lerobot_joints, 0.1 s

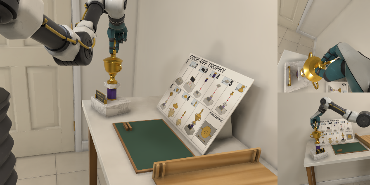R joints 57 12 64 11 -84 -6, 676 -330 276, 0 0 -100, 100 1 0, 17, tips 23 31 125, 17 67 125, 2 60 125, -10 42 62, -21 40 55. Torso joints 426. Base. Camera -458 -440 498, 94 -1 -34, 1 -100 6
{"j1.pos": 57.2, "j2.pos": 11.6, "j3.pos": 63.6, "j4.pos": 11.1, "j5.pos": -83.9, "j6.pos": -6.1, "grip.pos": 18, "thumb_x.pos": 22.5, "thumb_y.pos": 31.1, "thumb_z.pos": 124.7, "index_x.pos": 17.2, "index_y.pos": 67.0, "index_z.pos": 125.4, "middle_x.pos": 1.9, "middle_y.pos": 59.7, "middle_z.pos": 125.4, "ring_x.pos": -10.0, "ring_y.pos": 41.7, "ring_z.pos": 62.2, "little_x.pos": -21.2, "little_y.pos": 40.3, "little_z.pos": 55.5, "t1.pos": 426.1, "forward.pos": 0.0, "left.pos": 0.0, "turn_left.pos": 0.0}

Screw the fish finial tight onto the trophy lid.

{"j1.pos": 57.2, "j2.pos": 11.5, "j3.pos": 63.7, "j4.pos": 11.1, "j5.pos": -84.0, "j6.pos": -6.0, "grip.pos": 24, "thumb_x.pos": 23.4, "thumb_y.pos": 26.9, "thumb_z.pos": 124.8, "index_x.pos": 16.9, "index_y.pos": 70.6, "index_z.pos": 125.4, "middle_x.pos": -1.0, "middle_y.pos": 62.4, "middle_z.pos": 125.5, "ring_x.pos": -10.0, "ring_y.pos": 41.7, "ring_z.pos": 61.9, "little_x.pos": -21.2, "little_y.pos": 40.4, "little_z.pos": 55.0, "t1.pos": 426.1, "forward.pos": -0.1, "left.pos": 0.0, "turn_left.pos": 0.0}
